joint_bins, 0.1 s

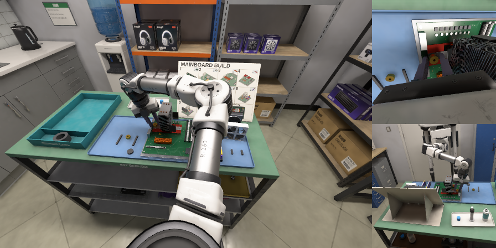R joints 32 107 -102 84 -78 95 54, 795 32 59, -9 -27 -96, -8 -96 28, 28. Torso joints 623. Base. Head -11 43. Camera 251 -16 540, 72 -14 -68, -20 -98 0

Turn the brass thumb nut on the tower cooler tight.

129 127 131 129 126 129 84 66 128 128 128 128 128 128
